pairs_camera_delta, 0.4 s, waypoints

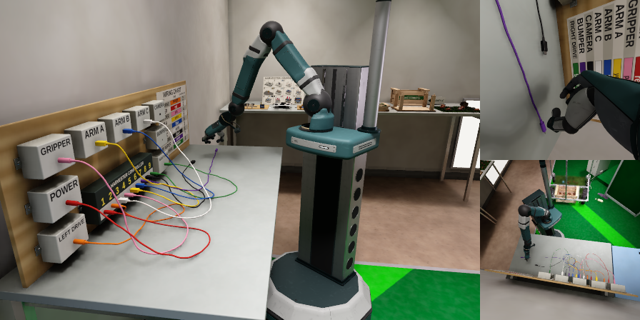R -133 -86 1647, -4 63 78, -98 12 -14, 15, tips 17 26 107, 17 68 108, 7 44 74. Base. Camera 491, -1 -95 -31

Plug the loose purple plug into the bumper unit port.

position x=+14 y=+5 z=+79 rotation rx=-0.6 ry=+8.9 rz=+10.1 grip=+1 thumb thumb_x=+0 thumb_y=+0 thumb_z=+0 index index_x=+0 index_y=+0 index_z=+0 middle middle_x=+0 middle_y=+0 middle_z=+0 | base forward=+0 left=+0 turn_left=+0.0
